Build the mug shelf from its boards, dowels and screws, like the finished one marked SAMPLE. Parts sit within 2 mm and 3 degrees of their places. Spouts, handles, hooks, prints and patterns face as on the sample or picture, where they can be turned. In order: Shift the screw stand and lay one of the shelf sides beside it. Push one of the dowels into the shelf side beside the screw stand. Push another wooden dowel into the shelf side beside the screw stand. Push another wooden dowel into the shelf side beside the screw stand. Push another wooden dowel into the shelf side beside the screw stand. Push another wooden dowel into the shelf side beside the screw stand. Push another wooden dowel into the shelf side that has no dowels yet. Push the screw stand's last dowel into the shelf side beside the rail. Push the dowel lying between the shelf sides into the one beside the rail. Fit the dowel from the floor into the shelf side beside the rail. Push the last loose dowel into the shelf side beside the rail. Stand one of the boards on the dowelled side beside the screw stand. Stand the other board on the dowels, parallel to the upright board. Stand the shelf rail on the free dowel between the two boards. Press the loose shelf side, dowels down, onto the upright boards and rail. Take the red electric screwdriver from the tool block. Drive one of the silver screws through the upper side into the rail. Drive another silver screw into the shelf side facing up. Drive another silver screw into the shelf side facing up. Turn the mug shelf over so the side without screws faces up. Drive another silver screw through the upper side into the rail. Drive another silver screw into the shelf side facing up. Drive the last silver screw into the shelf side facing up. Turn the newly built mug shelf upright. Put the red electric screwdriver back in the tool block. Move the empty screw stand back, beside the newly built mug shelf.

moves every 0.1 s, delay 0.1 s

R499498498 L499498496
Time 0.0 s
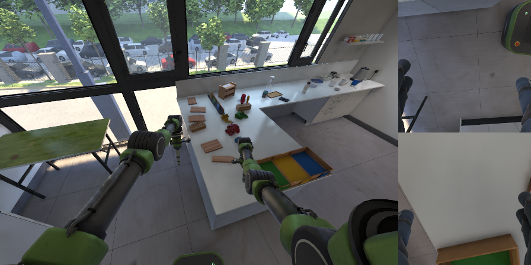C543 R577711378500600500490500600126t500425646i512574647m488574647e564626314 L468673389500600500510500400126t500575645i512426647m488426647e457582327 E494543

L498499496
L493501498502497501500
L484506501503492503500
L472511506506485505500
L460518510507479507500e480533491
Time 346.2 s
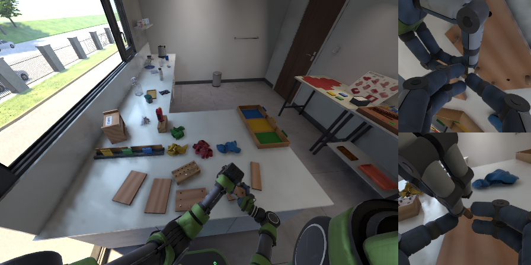C543 R559689344473504596596513526013t500484629i512515630m488515630e543653232 L557683344553584512426539555000t500509645i512491648m488496646e478643268 E494543

R505501480
R507499471
R511497465 Li500507497
R519496468500500501500
R527495480500501502500 L499500498500500501500
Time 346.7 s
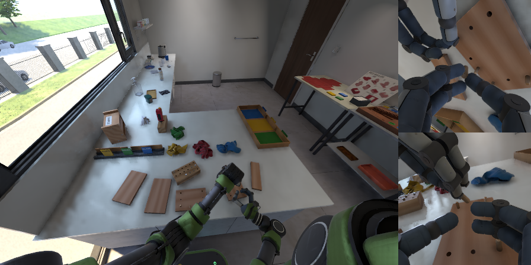C543 R562690334473504596596513526013t500484629i512515630m488515630e538652231 L557683344553584512426539555000t500509645i512492648m488496646e478643268 E494543

R536495504500501503500 L498502497499502504500
R541495525501502504500 L498504495497504508500
R542495538501502504500 L497506494496506511500
R539495540500502504500 L497507493495507513500
R531496533500502504500 L497507492495508514500
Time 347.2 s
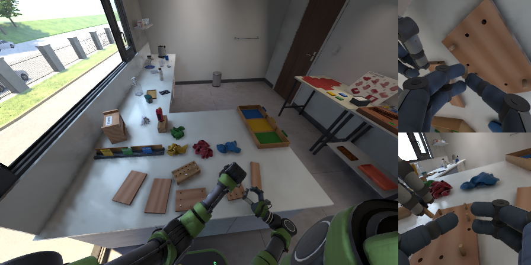C543 R577688339475502597595517524013t500484629i512515630m488515630e544654239 L556685343546588507426534558000t500509645i512492648m488496646e480642270 E494543

R522497524 L496508491495508515500
R512498513 L496508491495508515500
L496508490495508515500
L496507491495508515500
L496508491495508515500
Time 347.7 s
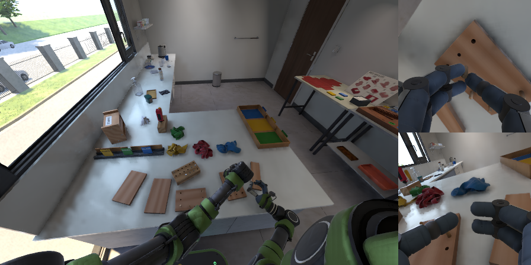C543 R585687347476501597595520523013t500484629i512515630m488515630e553655246 L554689339527596496427523564000t500509645i512492648m488496646e486638273 E494543

L496508491495507515500
L497509491495507514500
L497510491496507513500
L497510493496507512500
L498511495
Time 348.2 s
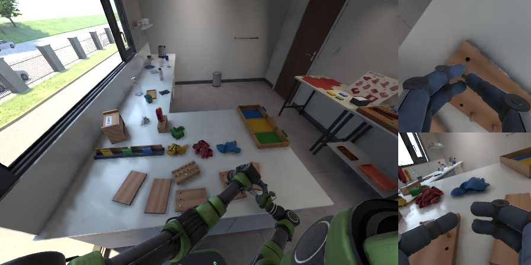C543 R585687347477501597595520523013t500484629i512515630m488515630e553655246 L552693336505599488430513570000t500509645i512492648m488496646e493632276 E494543

L498511497498503505500
L498509498
L498505498500500501500
hold
hold
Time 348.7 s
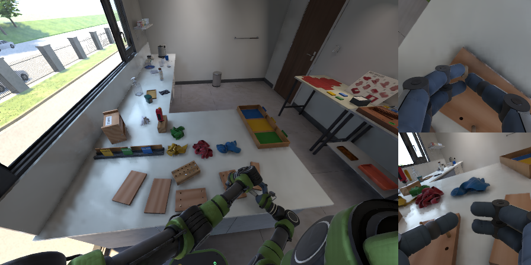C543 R585687347477501597595520523013t500484629i512515630m488515630e553655246 L552697335499599485432510573000t500509645i512492648m488496646e497629277 E494543

hold
L500501499
L500503499
L500504499
L499505499
L499505498
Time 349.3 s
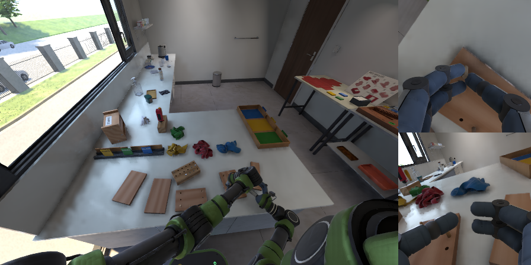C543 R585687347477501597595520523013t500484629i512515630m488515630e553655246 L552698335499599485432510572000t500509645i512492648m488496646e497628277 E494543

L499505499
hold
L499502499
hold
hold
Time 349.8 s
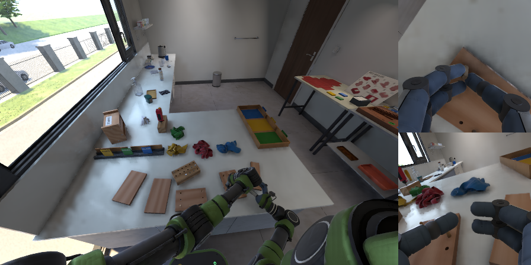C543 R585687347477501597595520523013t500484629i512515630m488515630e553655247 L552699335499599485432510572000t500509645i512492647m488496646e497628278 E494543

L499498499
L498495499
L498492498
L499491499
L499492499
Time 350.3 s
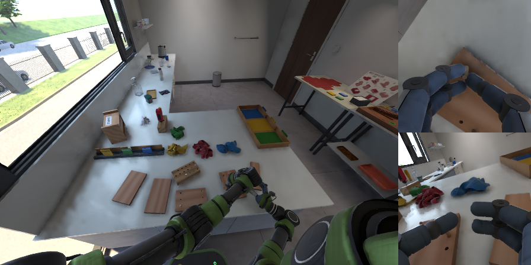C543 R585687347477501597595520523013t500484629i512515630m488515630e553655246 L552698335499599485432510572000t500509646i512492647m488496646e497628277 E494543

hold
hold
hold
L499502499
L499504499
L500506499
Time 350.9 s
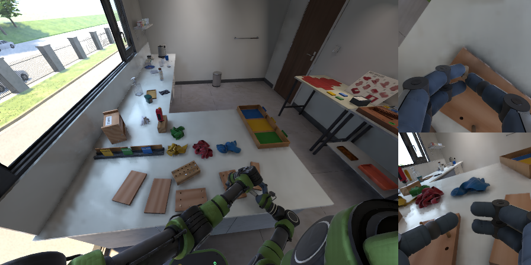C543 R585687347477501597595520523013t500484629i512515630m488515630e553655246 L552697335499599485432510572000t500509646i512492647m488496646e497629277 E494543

L500506499
L499506499
L499505499
hold
hold
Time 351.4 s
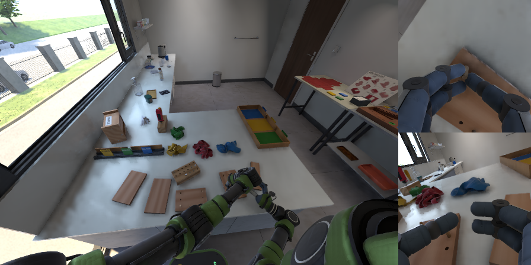C543 R585687347477501597595520523013t500484629i512515630m488515630e553655246 L552699335499599485432510572000t500509646i512492647m488496646e497628277 E494543

hold
L498498499
L498495498
L499492498
L499491499
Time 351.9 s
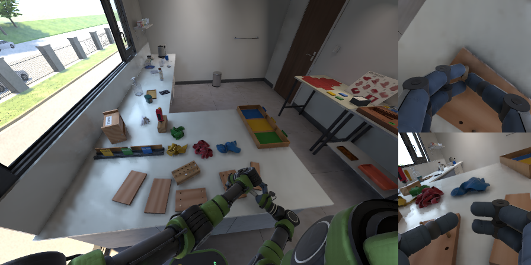C543 R585687347477501597595520523013t500484629i512515630m488515630e553655246 L552699335499599485432510572000t500509646i512492647m488496646e497628277 E494543

L500492499
L499496499
hold
L499499499
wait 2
L499499498503500497500
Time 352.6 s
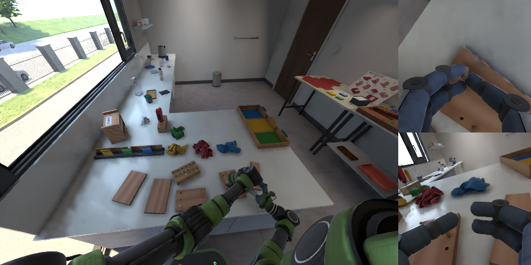C543 R585687347477501597595520523013t500484629i512515630m488515630e553655246 L552697335499599485432510572000t500509646i512492647m488496646e497629277 E494543

L498499498505500495500
L498500497507500494500
L497499497507500494500
L498499497506500495500
hold
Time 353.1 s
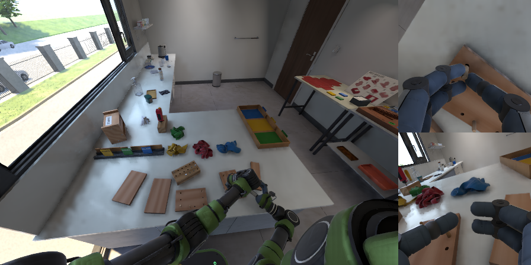C543 R585687347477501597595520523013t500484629i512515630m488515630e553655246 L552697334505600493432509573000t500509646i512492647m488496646e493634273 E494543

hold
hold
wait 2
L499501500
L499503500
L499504500
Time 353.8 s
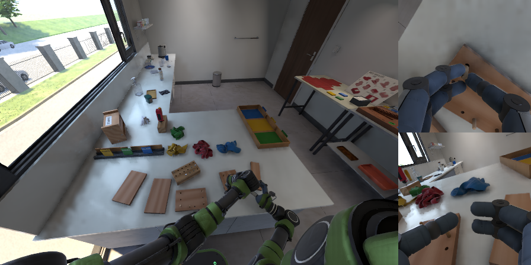C543 R585687347477501597595520523013t500484629i512515630m488515630e553655246 L552697334507600495433509573000t500509646i512492647m488496646e491636272 E494543

L499505500
L499505499
L499505499
hold
hold
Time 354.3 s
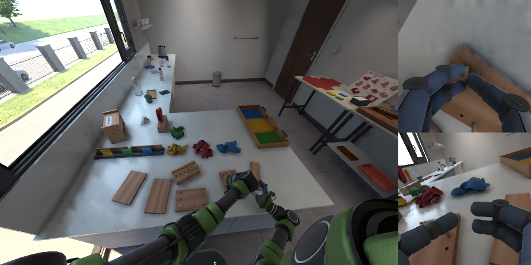C543 R585687347477501597595520523013t500484629i512515630m488515630e553655246 L552699334507600495433509573000t500509646i512492647m488496646e491635272 E494543

hold
L499500499
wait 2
Lt500499500i500503499
Lt500501500i500501500
Lt500502500i500498500m500498500
Lt500503500i500497500m500497500
Lt500504500i500496500m500495500
Lt500506500i500493500m500492501
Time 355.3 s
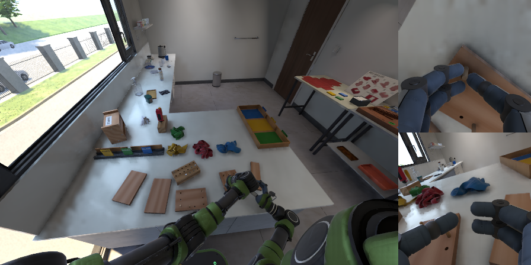C543 R585687347477501597595520523013t500484629i512515630m488515630e553655247 L552700334507600495433509573003t500512646i512490648m488494646e491635272 E494543

Lt500503500i500495500
Li500497499
Li500500499m500497500
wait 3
L499495499
L499489499
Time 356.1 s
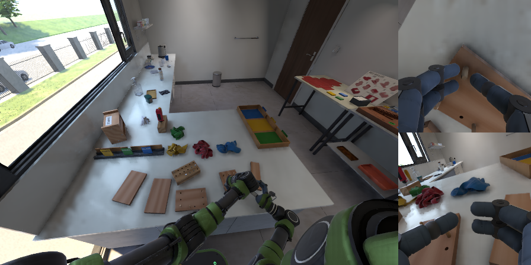C543 R585687347477501597595520523013t500484629i512515630m488515630e553655246 L552700334507600495433509573013t500515646i512485647m488486647e491635272 E494543

L501485496502500503500
L504487492506500507500
L507491487510500511500
L508496485512500512500
L506500487511500511500
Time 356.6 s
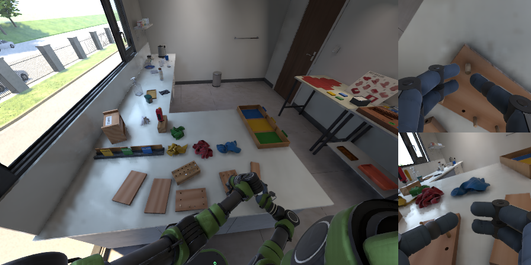C543 R585687347477501597595520523013t500484629i512515630m488515630e553655246 L553696333501600500432501574013t500515646i512485647m488486647e493635270 E494543

L503504492
L501508496
L499512498
L499515499
L499517499
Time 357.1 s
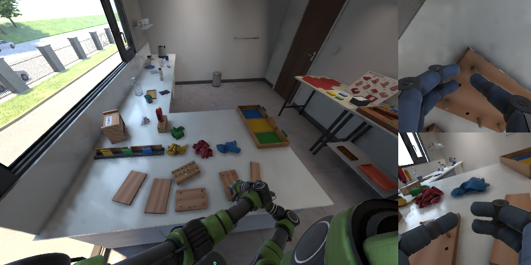C543 R585687347477501597595520523013t500484629i512515630m488515630e553655247 L554697330491599510433487573013t500515646i512485647m488486647e497633268 E494543

L499517498t500501500
R500499500
Lt500501501
hold
L498513499t500500502
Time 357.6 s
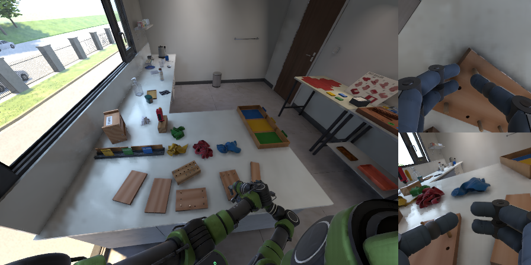C543 R585687348477501597595520523013t500484629i512515630m488515630e554655248 L555699331491599511433485572013t500516644i512485647m488486647e499632269 E494543

hold
L498511499t500507503i500494500m500494500
L498504499t500518503i500486500m500485500
L497495499t500530502i500478500m500478500
L488484502499499498500t500542500i500473500m500473500
L477473505501497496500t500536498i500472500m500472500
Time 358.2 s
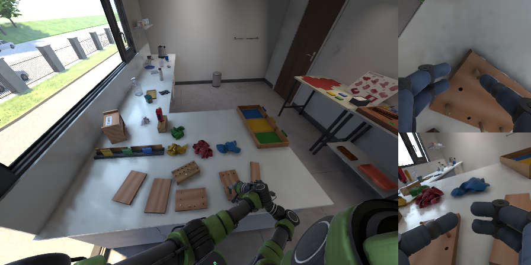C543 R585687347477501597595520523013t500484629i512515630m488515630e553655247 L554699330491599510433486573047t500535647i512470647m488470647e498633268 E494543

L458473506502495494500t500525498i500471499m500471499
L443480507504493492500t500519500i500472500m500472500
L432487509504492491500t500515501i500478500m500478500
R498500499499500500500 L429490511505491492500i500486499m500486499
R493500499497499500500 L429491512504490493500t500504500
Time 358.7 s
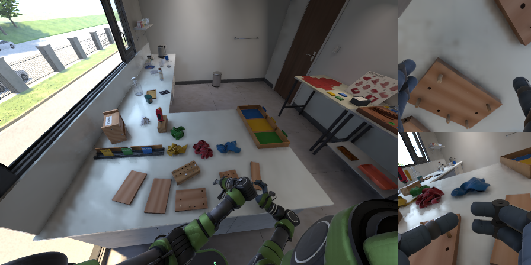C543 R585687347477501597595520523013t500484629i512515630m488515630e553655247 L535690334500599514426491567126t500573646i512429647m488429647e482644264 E494543

R485499498493498499500 L430491512503490495500
R471498496488495498500 L430490511502489497500i500499500m500499500
R458497495482493496500 L430490511501488498500
R445497493477490495500 L430490511501487499500
R437497493474489494500 L430491512500487499500
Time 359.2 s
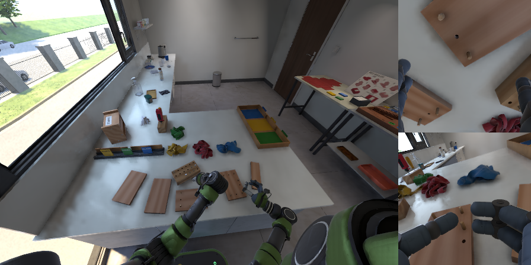C543 R575687346471517594594521525013t500484629i512515630m488515630e549655242 L507686339504598517416494554126t500575646i512426646m488426646e464651257 E494543

R432497492473487493500 L431491512500487499500
R431497493473487492500 L431491512500486500500
R431497493474487491500 L431490512500486500500
R430497493475487490500 L431490512499485500500
R430497493477488490500 L431490512499485500500
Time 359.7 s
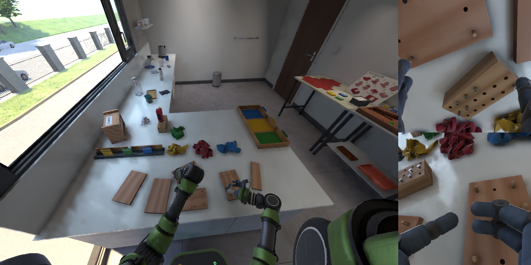C543 R547687344461554574592522532013t500484629i512515630m488515630e546653231 L478682345502598518407496537126t500575646i512426647m488426646e456653255 E494543

R429497493478488490500 L431490513499485500500
R429498493479490490500 L431490513498485501500
R429498494481492489500 L431490513498484501500
R429499494482494489500 L431491512497484501500
R428498494483496490500 L431491512497484500500
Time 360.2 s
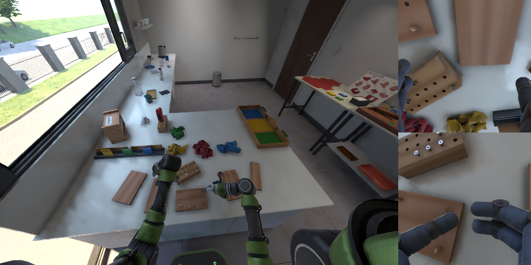C543 R518687340462579548590519539013t500484629i512515630m488515630e555654233 L449679351499599515401497516126t500575646i512426647m488426646e451652259 E494543

R428498493484498491500 L431490512496485500500
R427499493485501491500 L431490512496486500500
R428499493486504491500 L431490512495486500500
R428499493486506491500 L431490513494486500500
R428499492486508491500 L431490513492487499500
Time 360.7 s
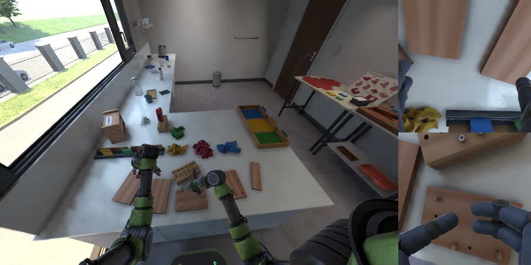C543 R488687337475593528593514534013t500484629i512515630m488515630e555655249 L421675356497600508400498495126t500575646i512426647m488426646e445649269 E494543

R428499492486511492500 L431490514490488498500
R428499493487513492500 L431490513487489496500
R429499493487515492500 L432489514485489495500
R429500493487517492500 L435490513483490495500
R432502493487518492500 L440490512484491495500
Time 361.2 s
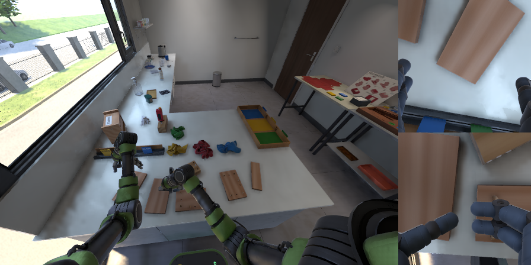C543 R459688335491599512599507516013t500484629i512515630m488515630e540652266 L392671362502600491403500478126t500575646i512426647m488426646e433639288 E494543

R444512493490516493500 L453492509487493496500
R458522494492512495500 L466493505491495497500
R477528496496507498500 L482496502495497499500
R491526497498504500500
R499518499 L500498499
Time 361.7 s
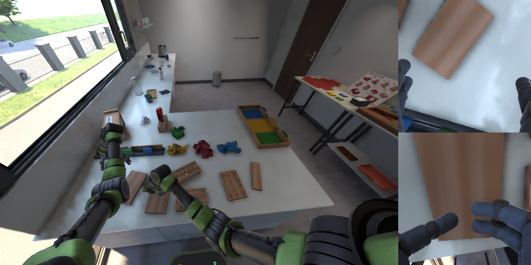C543 R440695332501600500600499497013t500484629i512515630m488515630e524645275 L376669364509596475405501469126t500575646i512426647m488426646e421622303 E494543

hold
L501499499500500500500
hold
L501499499
hold
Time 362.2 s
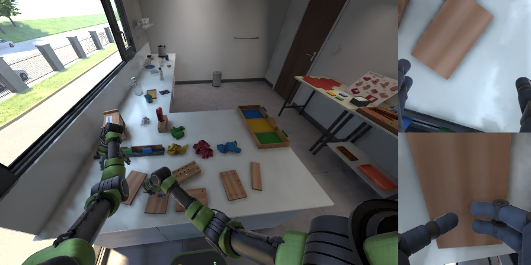C543 R439698332500600500600500496013t500484629i512515630m488515630e523644275 L375669365509596475405501469126t500575646i512426647m488426646e420621304 E494543

hold
R502499499
R503499499 L503498499
R503499499 L503499499
R503499499 L503499499
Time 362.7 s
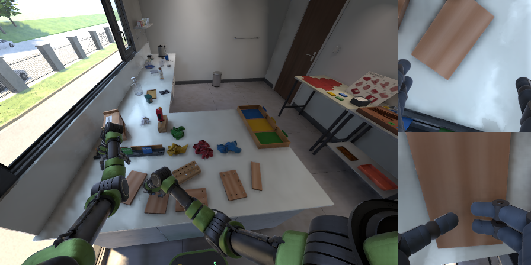C543 R440698332500600500600500496013t500484629i512515630m488515630e523645275 L376669365509596475405501469126t500575646i512426647m488426646e420622304 E494543

hold
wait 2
Ri500500501
Rt500492507i500507507m500507507
Rt500474516i500524516m500525516
Rt500454517i500540517m500540517
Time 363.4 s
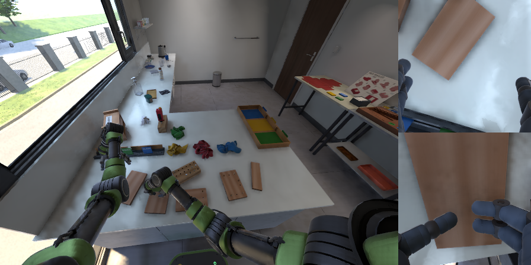C543 R440698332500600500600500496020t500481633i512518634m488518634e524645275 L376669365509596475405501469126t500575646i512426647m488426646e420622303 E494543

Rt500452510i500547510m500547510
hold
Rt500481498i500523498m500522498
Ri500511498m500511498
Rt500496499
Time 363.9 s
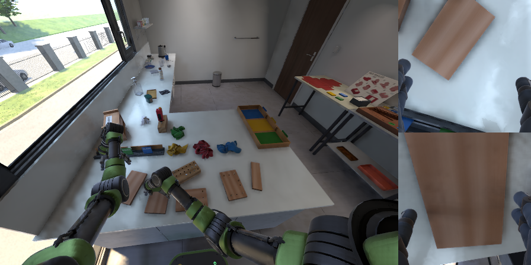C543 R440698332500600500600500496126t500427646i512571648m488570648e524645275 L376669365509596475405501469126t500575646i512426647m488426646e420622303 E494543

R501500499
R501505499
R500510499
R500514499
R501515499
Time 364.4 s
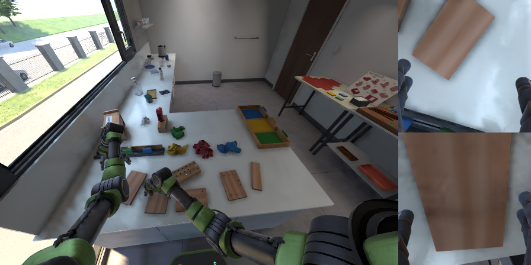C543 R440701332500600500600500496126t500425646i512574647m488574647e524645275 L376669365509596475405501469126t500575646i512426647m488426646e420622303 E494543

R501516499
R502514499
R501510499
R501504499
hold
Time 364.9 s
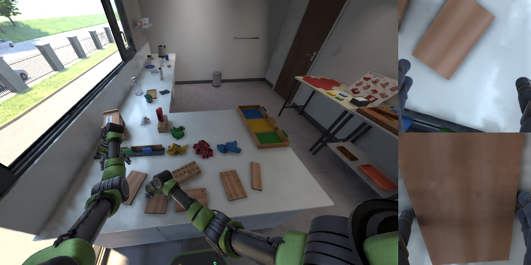C543 R440706332500600500600500496126t500425646i512574647m488574647e523645275 L376669365509596475405501469126t500575646i512426647m488426646e420622303 E494543

hold
Rt500504500i500496500m500496500
Rt500505500i500495500m500495500
hold
Rt500504499i500497499m500496499
Rt500504500i500497500m500496500
Rt500504500i500496500m500496500
Rt500499500i500496500m500500501
Rt500516503i500489502m500488502
Rt500534503i500476504m500474504
Rt500549499i500465503m500463502
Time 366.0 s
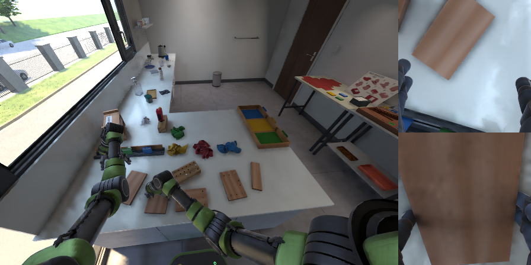C543 R440707332500600500600500496117t500432645i512566647m488567647e523645275 L376669365509596475405501469126t500575646i512426647m488426646e420622303 E494543

Ri500464503
Ri500463502m500462501
Ri500462502m500461501
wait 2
R501490499
R501480499501499501500
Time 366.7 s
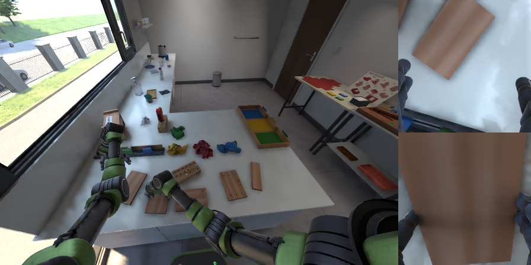C543 R440707332500600500600500496113t500436646i512566647m488566647e523645275 L376669365509596475405501469126t500575646i512426647m488426646e420622303 E494543

R502467499504499501500
R505458499508498502500
R510457497517496504500
R515460496526493506500
R519466494533491508500
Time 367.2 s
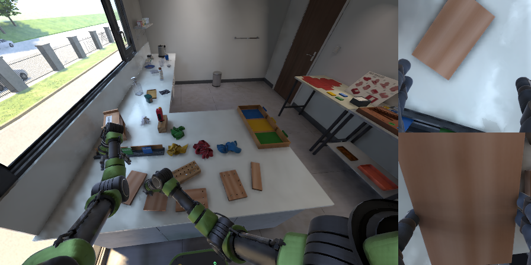C543 R442693332497599511600503499113t500436646i512566647m488566647e527647272 L376669364509596475405501469126t500575646i512426647m488426646e420622303 E494543

R521468495536491508500 L502498499
R522470495536491507500
R522471496537491504500
R522472496537491502500
R522473496537491499500
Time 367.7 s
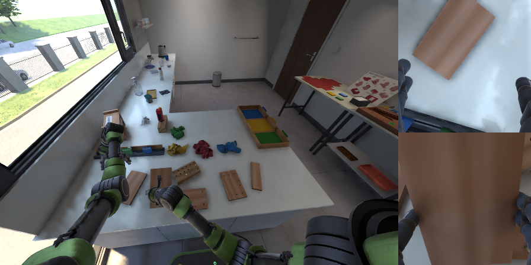C543 R449680332484581557598508516113t500436646i512566647m488566647e544654256 L376669365509596475405501469126t500575646i512426647m488426646e420621304 E494543

R523474496537491497500
R523475496537491495500
R524477497537492494500
R524478497536492492500
R524480497536493491500
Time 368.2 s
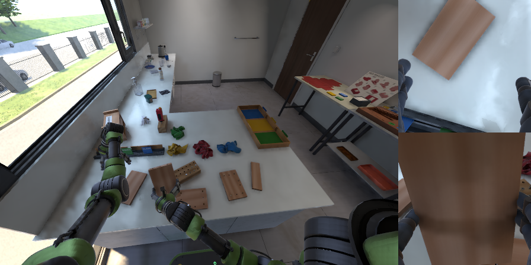C543 R458669332478542588595491528113t500436646i512566647m488566647e560655245 L376669365509596475405501469126t500575646i512426647m488426646e420621304 E494543

R524481498536493490500
R524482498536494489500
R524484498536495487500
R524484499536497487500
R524486499535497486500
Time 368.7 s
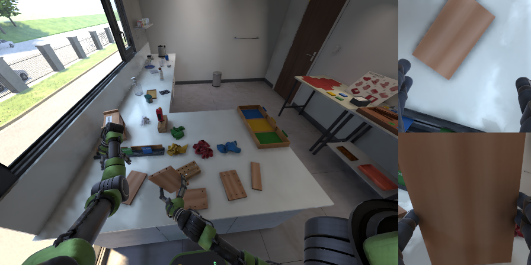C543 R468661331472498596589461525113t500436646i512566647m488566647e572653238 L376669365509596475405501469126t500575646i512426647m488426646e420621304 E494543

R525487500535498485500
R524488500534499484500
R524490500534500484500
R524491500534500484500
R525493500533501483500
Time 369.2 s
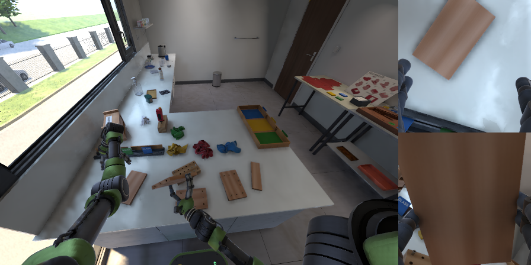C543 R477655332465459584576435500113t500436646i512566647m488566647e577651232 L376669365509596475405501469126t500575646i512426647m488426646e420621304 E494543

R525493500533502482500
R524494501532503481500
R524496501532503481500
R524498501531503480500
R525498501531503480500
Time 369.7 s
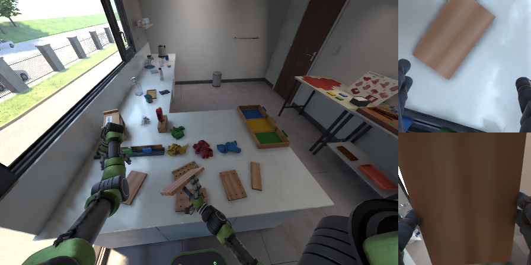C543 R487652331452436559556425465113t500436646i512566647m488566647e573651225 L376669365509596475405501469126t500575646i512426647m488426646e420621304 E494543

R525499501530504479500
R525500501530504478500
R525501501530504478500
R525502501530504477500
R525503501529503477500
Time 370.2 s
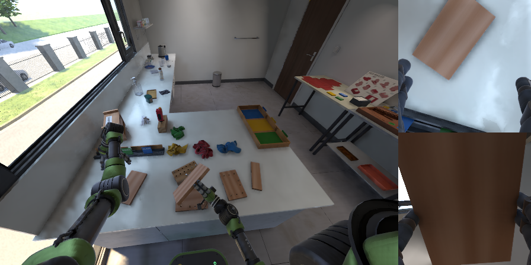C543 R496653331432434533531435431113t500436646i512566647m488566647e565651222 L376669365509596475405501469126t500575646i512426647m488426646e420621304 E494543

R524504501528502476500
R524504501527501475500
R524505501527501475500
R524507501527499474500
R524509500526498474500
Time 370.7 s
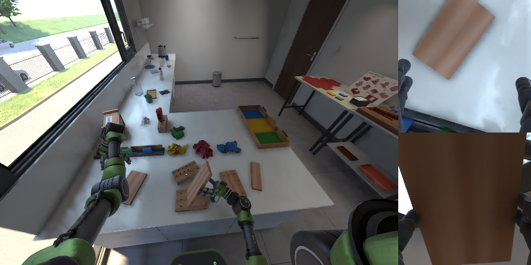C543 R506655331412454511509461409113t500436646i512566647m488566647e556652225 L376669365509596475405501469126t500575646i512426647m488426646e420621304 E494543

R523510500526496473500
R522513500524495473500
R515518500522494475500
R506522499519495478500
R495523498512496485500
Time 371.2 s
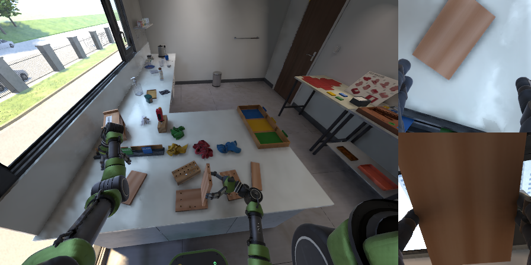C543 R514662331401490495506492400113t500436646i512566647m488566647e553654232 L376669365509596475405501469126t500575646i512426647m488426646e419621304 E494543

R489520497507498492500
R490513497
R494506498
hold
hold
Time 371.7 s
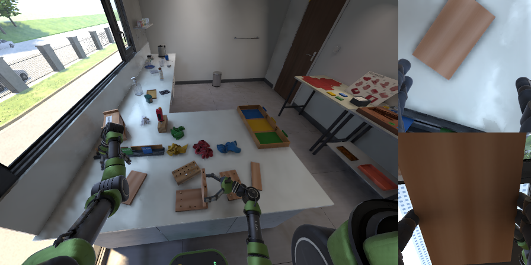C543 R511669331400500492508500400113t500436646i512566647m488566647e553654233 L376669365509596475405501469126t500575646i512426647m488426646e420621304 E494543

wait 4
R500499499
hold
hold
R500503499500499500500
R500506499
R501508500
R501507500
